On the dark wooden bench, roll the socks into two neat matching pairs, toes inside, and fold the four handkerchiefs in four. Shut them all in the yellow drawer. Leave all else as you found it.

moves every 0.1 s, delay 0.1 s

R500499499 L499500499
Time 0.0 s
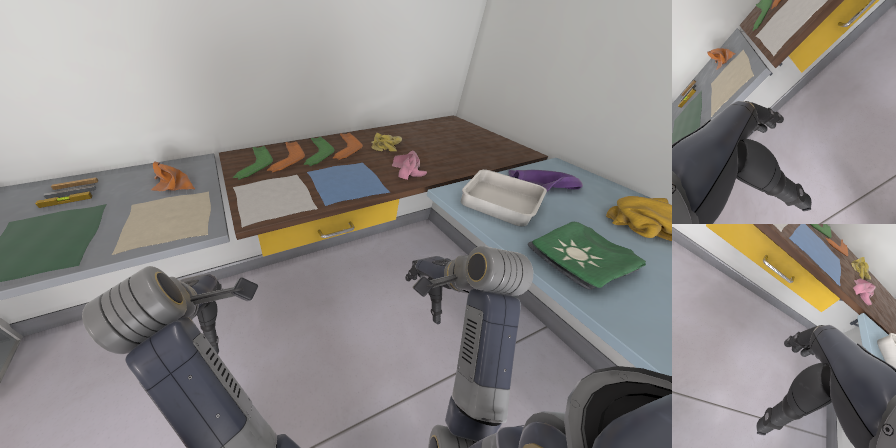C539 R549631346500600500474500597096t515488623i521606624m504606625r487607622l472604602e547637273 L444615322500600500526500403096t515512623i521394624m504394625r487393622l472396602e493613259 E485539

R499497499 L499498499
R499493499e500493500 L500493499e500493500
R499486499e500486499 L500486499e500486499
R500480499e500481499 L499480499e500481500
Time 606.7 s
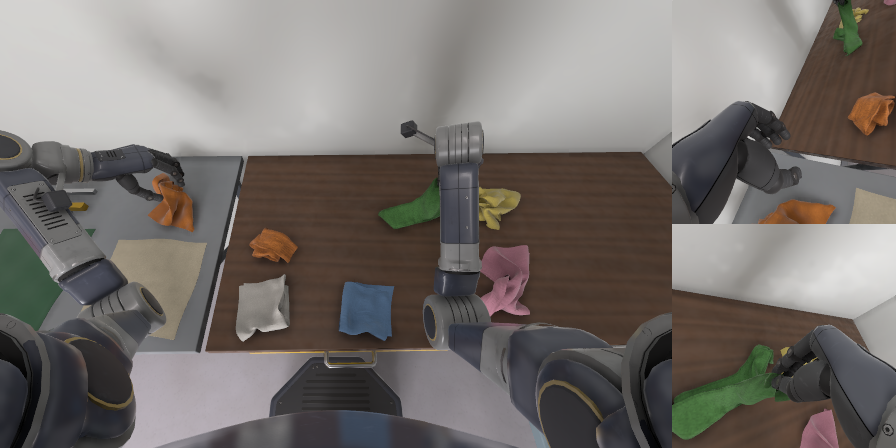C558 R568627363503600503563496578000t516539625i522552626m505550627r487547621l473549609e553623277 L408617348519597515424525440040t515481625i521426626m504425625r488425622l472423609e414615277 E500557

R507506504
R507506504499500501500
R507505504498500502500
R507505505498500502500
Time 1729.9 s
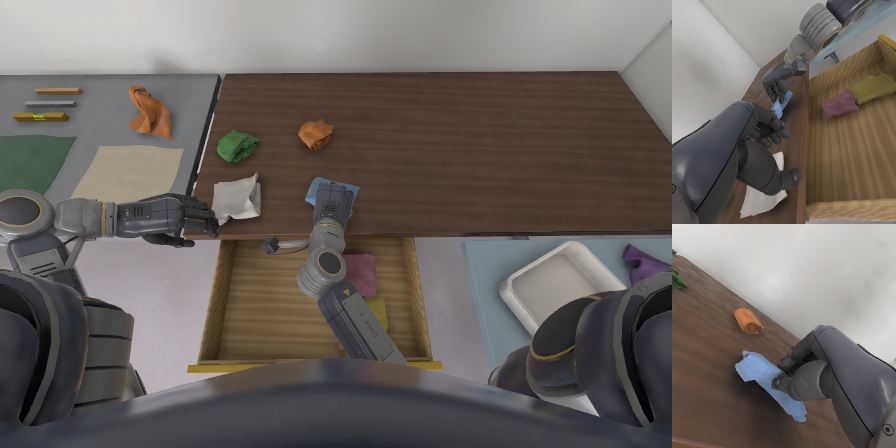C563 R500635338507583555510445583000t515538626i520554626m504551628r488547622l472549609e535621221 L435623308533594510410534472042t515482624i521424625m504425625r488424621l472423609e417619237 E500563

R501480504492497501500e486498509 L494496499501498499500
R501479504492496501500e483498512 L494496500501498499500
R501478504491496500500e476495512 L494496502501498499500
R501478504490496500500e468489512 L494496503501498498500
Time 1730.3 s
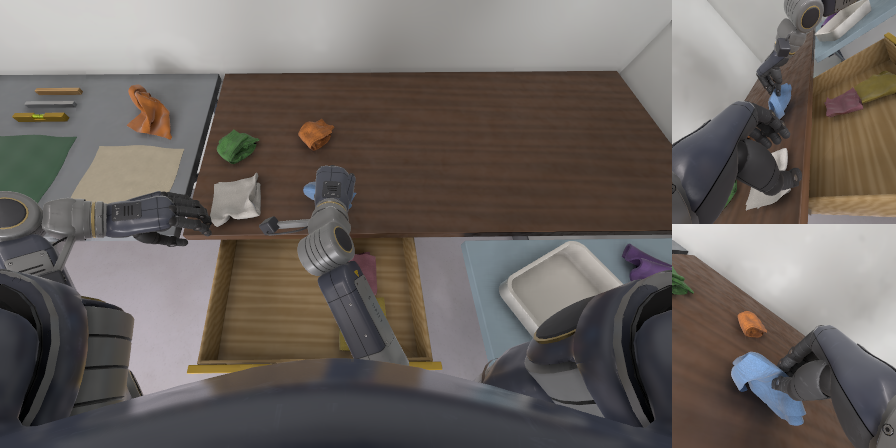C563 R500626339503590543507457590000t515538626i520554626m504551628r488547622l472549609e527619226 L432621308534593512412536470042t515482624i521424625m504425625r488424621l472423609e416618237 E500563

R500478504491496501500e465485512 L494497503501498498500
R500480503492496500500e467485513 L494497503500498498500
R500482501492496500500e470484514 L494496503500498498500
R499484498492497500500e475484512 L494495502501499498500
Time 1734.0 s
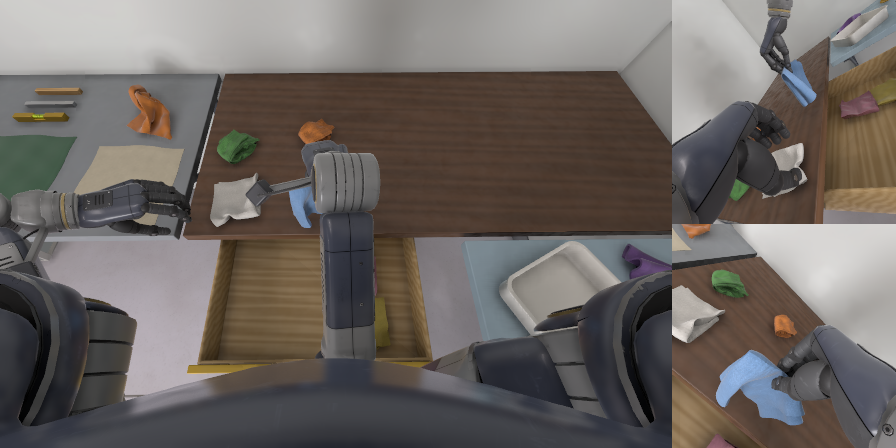C563 R495609327498599512477488596000t515538626i520554626m504551628r488547622l472549609e504606234 L424617313541590515416544468042t515482624i521424625m504425625r488424621l472423609e410615239 E500563

R500499489498491500500
R500499488497490500500
R500499488498489499500
R500499488498488499500
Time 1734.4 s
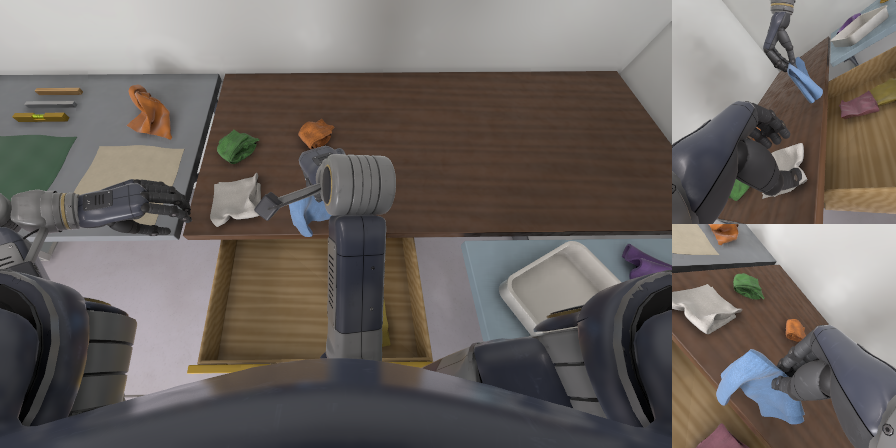C563 R495609323497600508463491592000t515538626i520553626m504551628r488547622l472549609e504606234 L424617313541590515416544468042t515482624i521424625m504425625r488424621l472423609e410615239 E500563

R501499487498488499500e501502505
R501499487498487500500
R501500487498486499500
R501500486498486499500
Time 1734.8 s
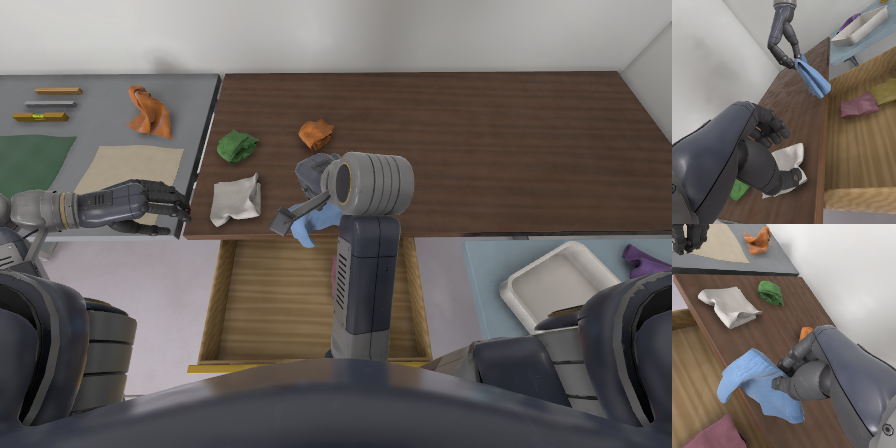C563 R495608317497600505445494584000t515538626i520553626m504551628r488547622l472549609e504606236 L424617313541590515416544468042t515482624i521424625m504425625r488424621l472423609e410615239 E500563

R501501485499485499500
R501502485499485499500
R501502485499485499500
R501503484499484500500
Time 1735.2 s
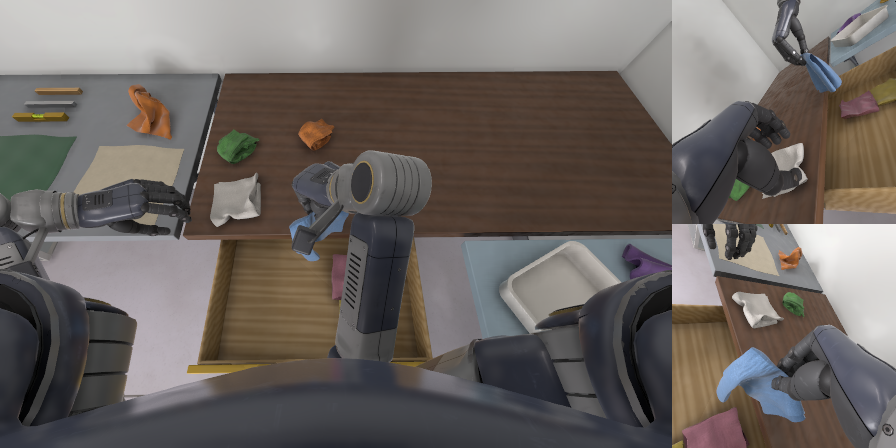C563 R494609311498600503428497569000t515538626i520554626m504551628r488547622l472549609e505607237 L424617313541590515416544468042t515482624i521424625m504425625r488424621l472423609e410615239 E500563

R501505485499484500500
R502506486499484499500
R501506488499484499500
R501506490499484499500
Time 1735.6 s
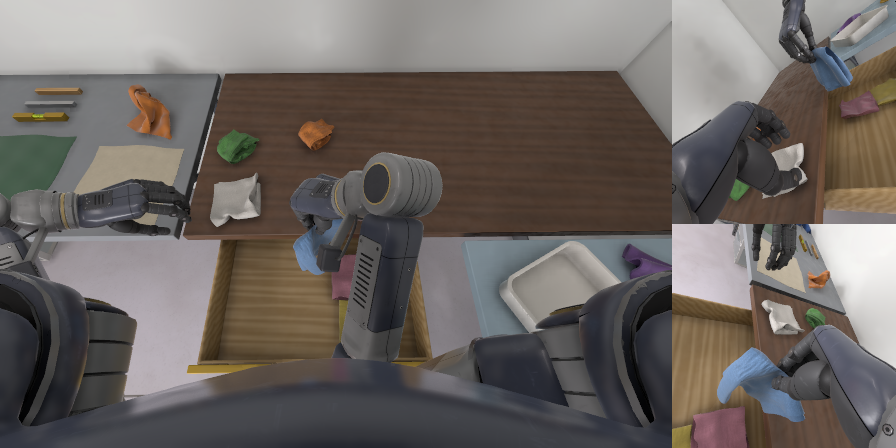C563 R494611305499600501413498549000t515539626i520554626m504551628r488547622l472549609e506609238 L424617313541590515416544468042t515482624i521424625m504425625r488424621l472423609e410615239 E500563

R501507493499484499500
R501508496499485499500e494495505
R501511498499488500500e494494501
R501514498500490500500e501501499
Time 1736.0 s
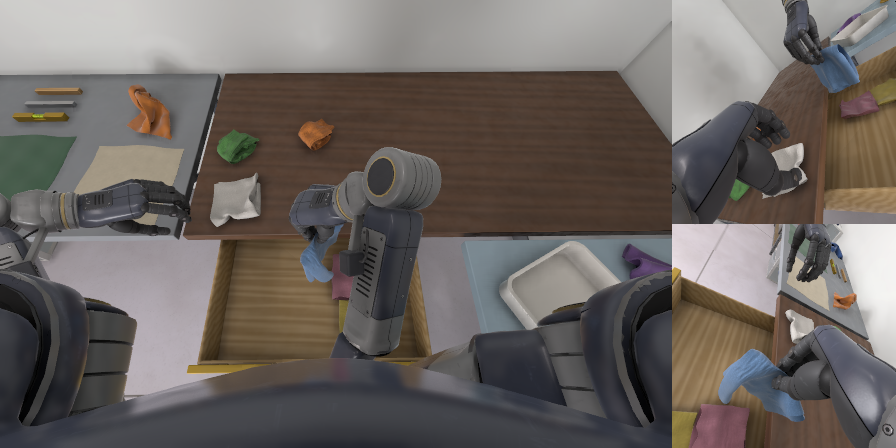C563 R494615303500600500404500528000t515539626i520554626m504551627r488547622l472549609e505608240 L424617313541590515416544468042t515482624i521424625m504425625r488424621l472423609e410615239 E500563

R502518499500491500500
R502521499500492500500
R502524499500493500500
R502524499500493500500
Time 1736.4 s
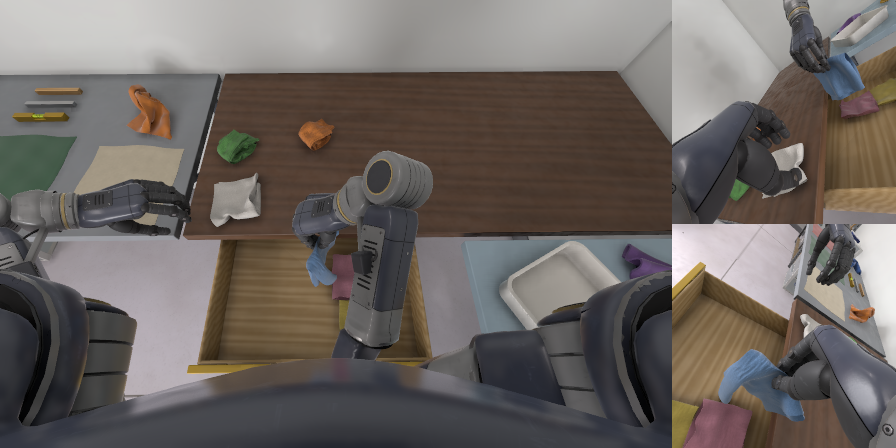C563 R495624302500600500401500515000t515539626i520554626m504550627r488547622l472549609e510611239 L424617313541590515416544468042t515482624i521424625m504425625r488424621l472423609e410615239 E500563

R503523499500493500500
R502522499501494500500
R502519499501494500500
R503517499500495501500
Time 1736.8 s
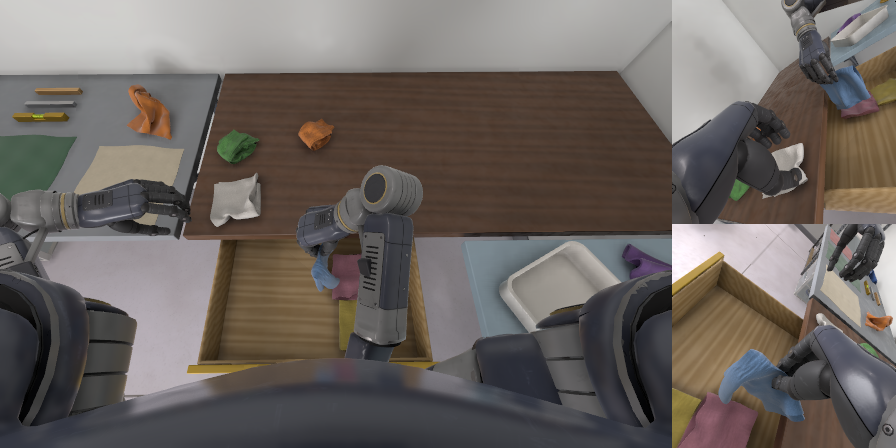C563 R495634302501600500400501505000t515539626i520554626m504550627r488547622l472549609e515615237 L424617313541590515416544468042t515482624i521424625m504425625r488424621l472423609e410615239 E500563

R502515499
R502513499500499500500
R503511499
R502511499
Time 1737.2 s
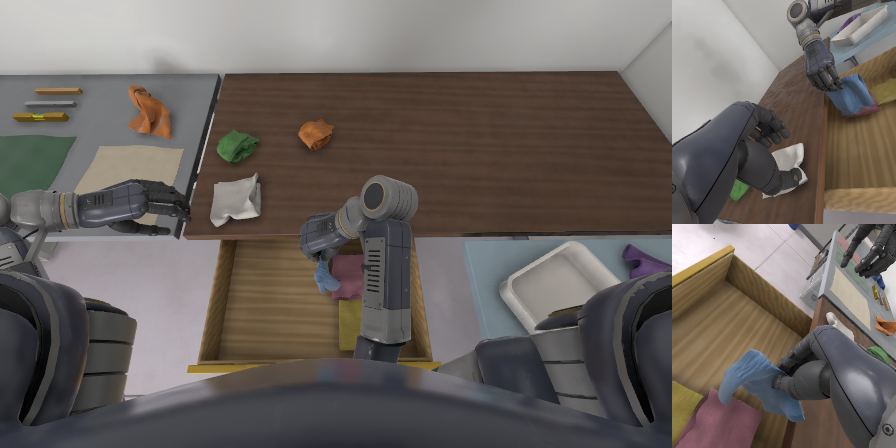C563 R496640302500600500400500501000t515539626i520554626m504550627r488547622l472549609e518617236 L424617313541590515416544468042t515482624i521424625m504425625r488424621l472423609e410615239 E500563

R502511500
R502510499
R503509499
R502508499
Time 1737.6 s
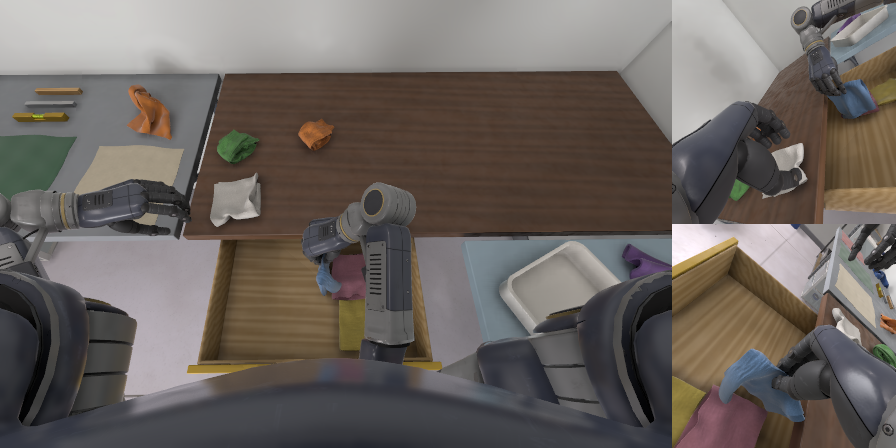C563 R496645302500600500400500501000t515539626i520554626m504550627r488547622l472549609e520618234 L424617313541590515416544468042t515482624i521424625m504425625r488424621l472423609e410615239 E500563

R502505499
R501501499
hold
hold
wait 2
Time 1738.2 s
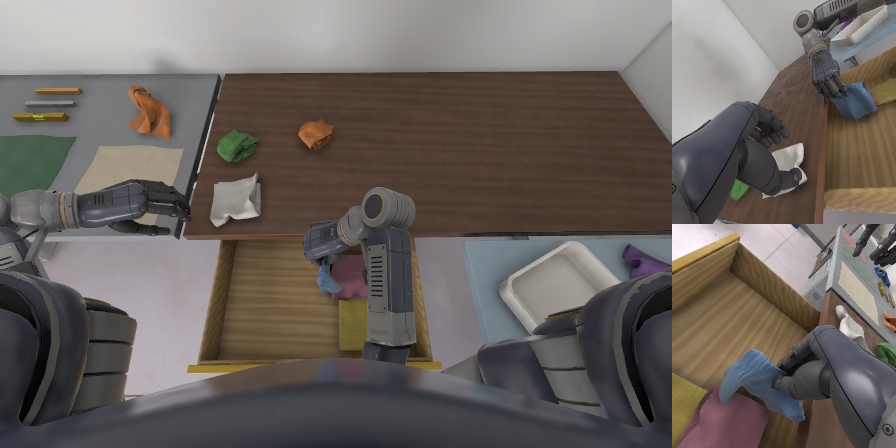C563 R497647302500600500400500501000t515539626i520554626m504550627r488547622l472549609e520618234 L424617313541590515416544468042t515482624i521424625m504425625r488424621l472423609e410615239 E500563

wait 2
R500502499
R499504500
R499505500500500499500
R499506500
R498506499
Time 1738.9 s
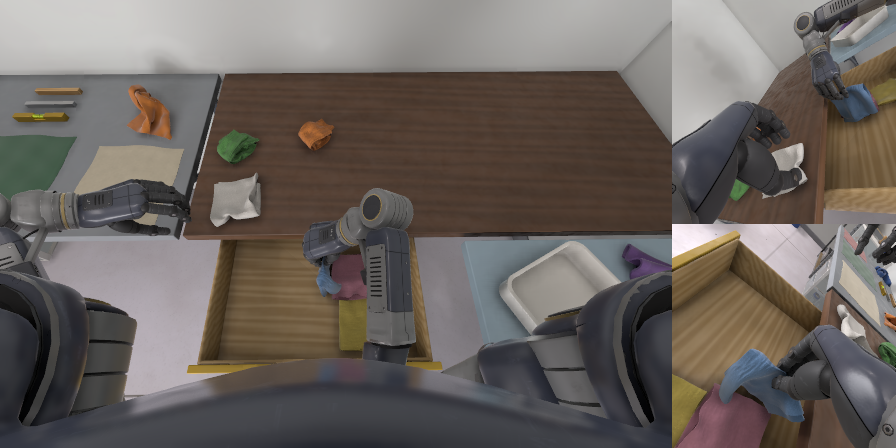C563 R496649302501600500400501501000t515539626i520554626m504550627r488547622l472549609e521618234 L424617313541590515416544468042t515482624i521424625m504425625r488424621l472423609e410615239 E500563

R497506499501501499500
R496506499501501498500
R495507499500500497500
R493507499500500497500
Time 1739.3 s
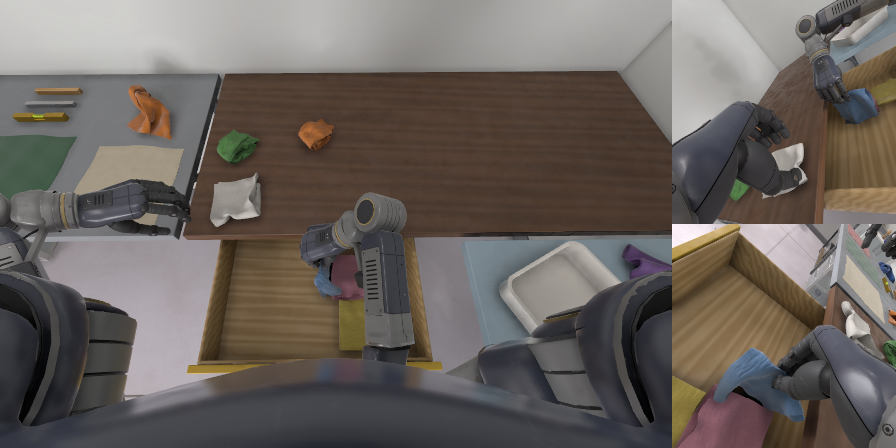C563 R494652302503600500400503502000t515539626i520554626m504550627r488547622l472549609e521618233 L424617313541590515416544468042t515482624i521424625m504425625r488424621l472423609e410615239 E500563

R492507499500500496500
R490507499500499496500
R490508499501500495500
R489509499501500495500
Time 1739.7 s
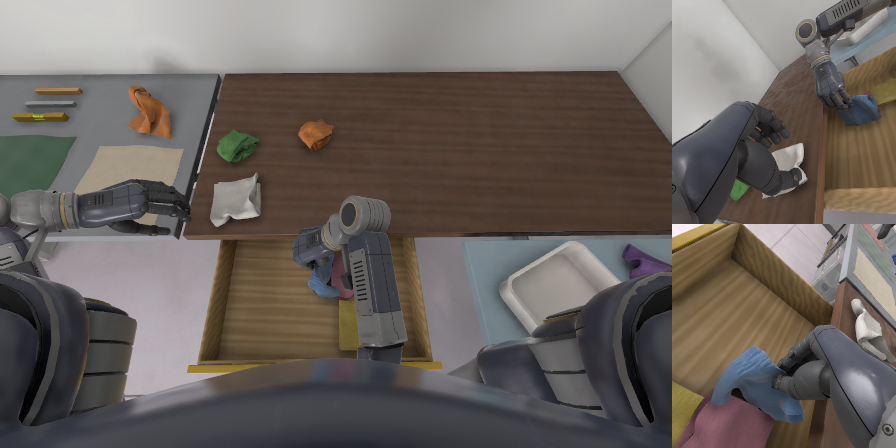C563 R490656303510600500400510501000t515539626i520554626m504550627r488547622l472549609e520618232 L424617313541590515416544468042t515482624i521424625m504425625r488424621l472423609e410615239 E500563

R489509499500500495500
R489509500500500494500
R488509499500500494500
R488510499500500495500
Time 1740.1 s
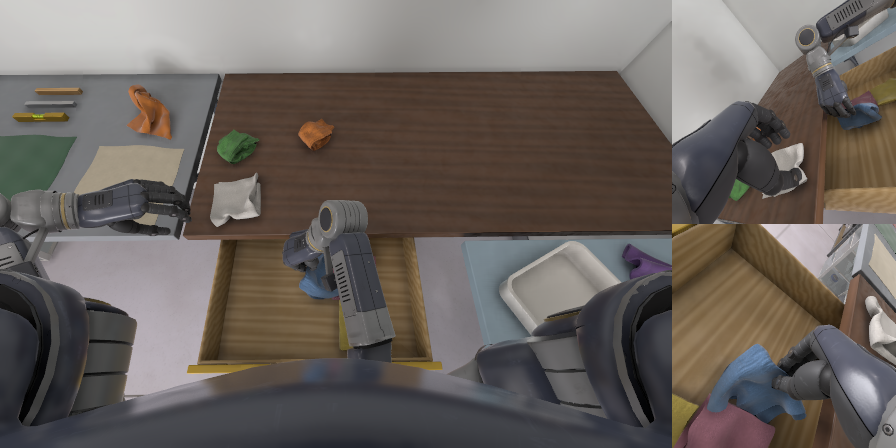C563 R486660303519598500402519501000t515539626i520554626m504550627r488547622l472549609e518616233 L424617313541590515416544468042t515482624i521424625m504425625r488424621l472423609e410615239 E500563

R488510499501500495500
R488510499501500494500
R489509499500500494500
R490509499500500494500
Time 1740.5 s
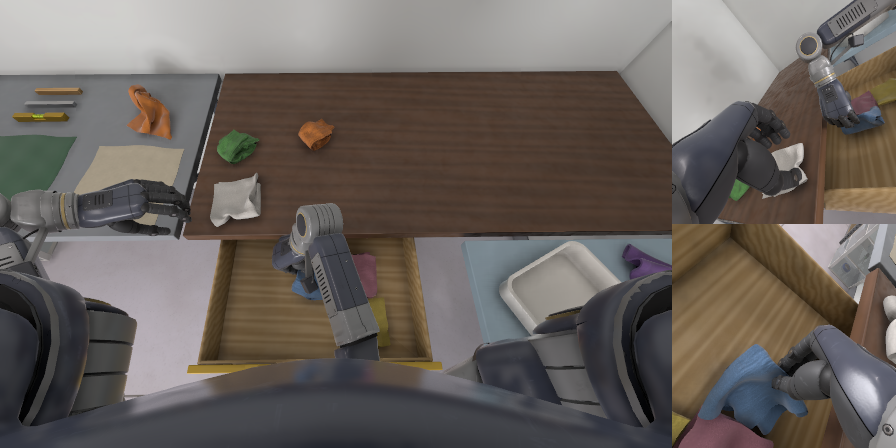C563 R480664303527596500404527501000t515539626i520554626m504550627r488547622l472549609e515615235 L424617313541590515416544468042t515482624i521424625m504425625r488424621l472423609e410615239 E500563

R490509499500500494500
R491509499501500495500
R492508499501500495500
R492507499500500495500
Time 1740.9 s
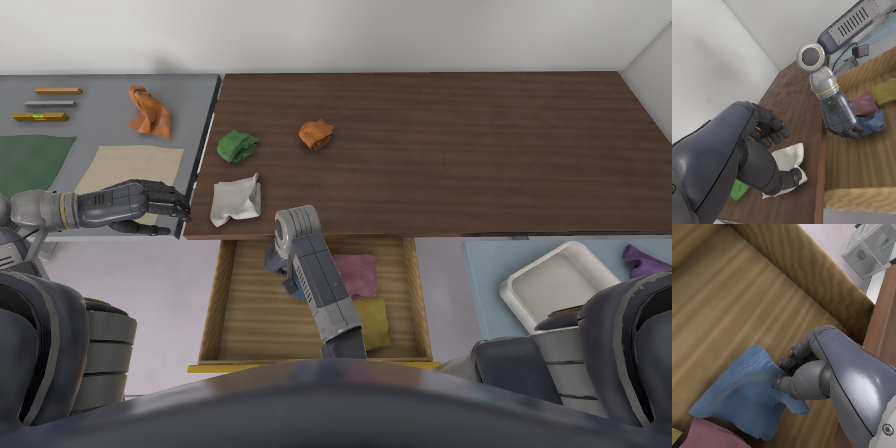C563 R476669303536593500407536501000t515539626i520554626m504550627r488547622l472549609e512613236 L424617313541590515416544468042t515482624i521424625m504425625r488424621l472423609e410615239 E500563

R493506499500500496500
R494505500501500497500
R495505500501500497500
R496505499500500497500
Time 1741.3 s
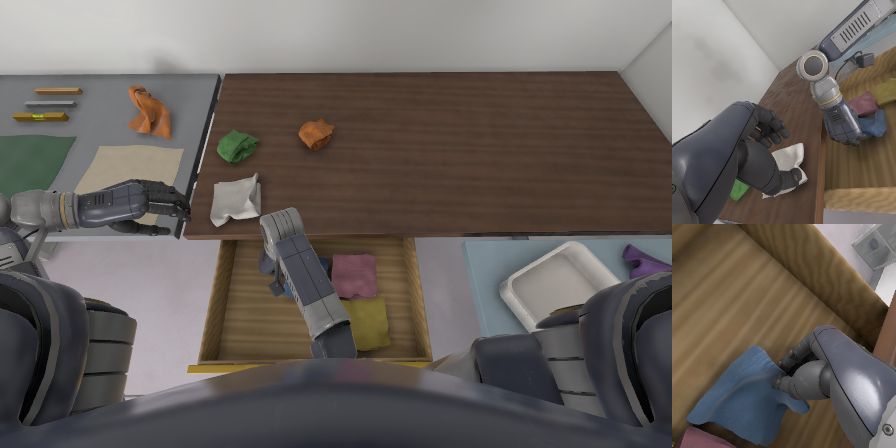C563 R473671303542591500409542501000t515539626i520554626m504550627r488547622l472549609e510611238 L424617313541590515416544468042t515482624i521424625m504425625r488424621l472423609e410615239 E500563

R497505499500500498500
R496504499500500498500
R497503499500500498500
R499502499
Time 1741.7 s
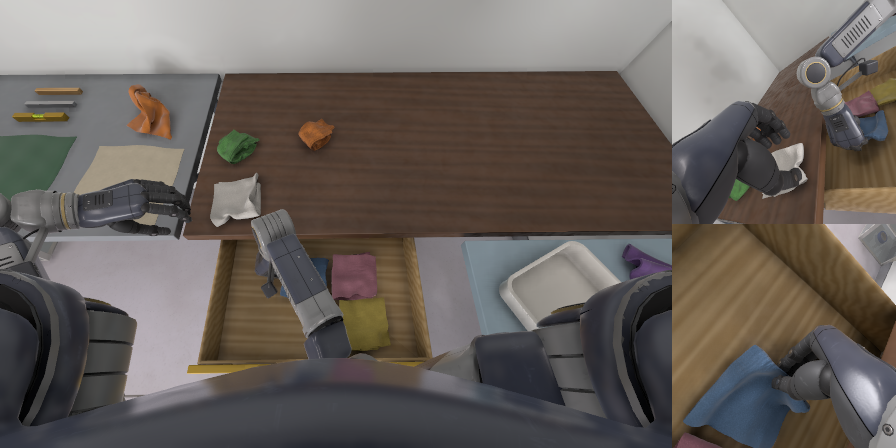C563 R471673303545589500411545501000t515539626i520554626m504550627r488547622l472549609e508610240 L424617313541590515416544468042t515482624i521424625m504425625r488424621l472423609e410615239 E500563

hold
hold
hold
Rt501519493i500489496m500494496r500503500l500502501
R500499499t500504497i501502499m500507499r500508500l498510502
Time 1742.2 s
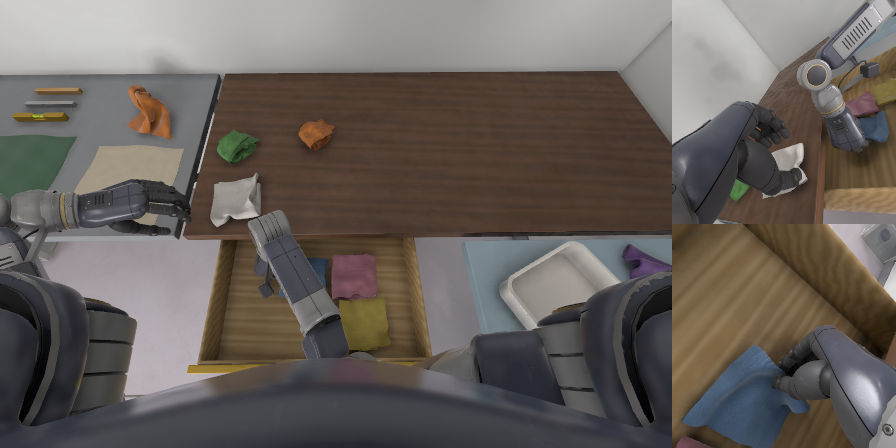C563 R471674303546589500411546501000t515539626i520554626m504551627r488547622l472549609e508610240 L424617313541590515416544468042t515482624i521424625m504425625r488424621l472423609e410615239 E500563

Rt500487499i501515500m500515499r499523500l499520501
Rt500480499i500518500m501525501r500524500l500521500
Rt500480500i500517499m501517499
R500498499t500490500r500508500l501508499
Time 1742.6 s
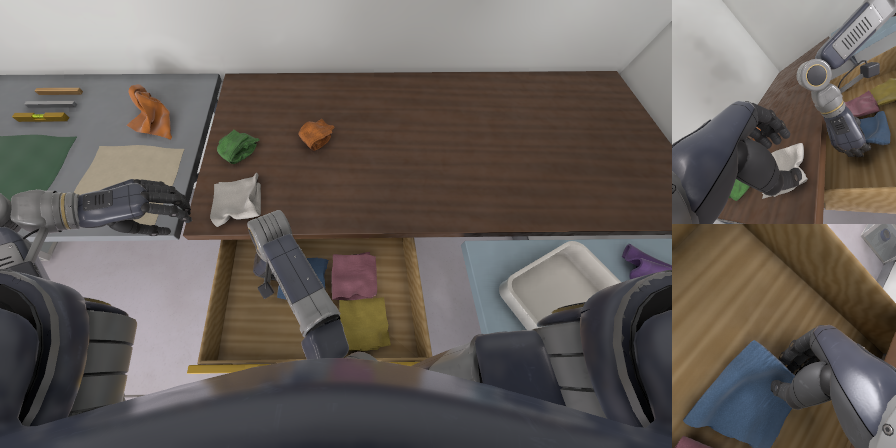C563 R471674303546589500411546501029t515525625i521569626m504571627r487570622l471570610e508610240 L424617313541590515416544468042t515482624i521424625m504425625r488424621l472423609e410615239 E500563

R500498499500500501500i500503499r500503500l501505499
hold
R501499500
R500498500500500501500
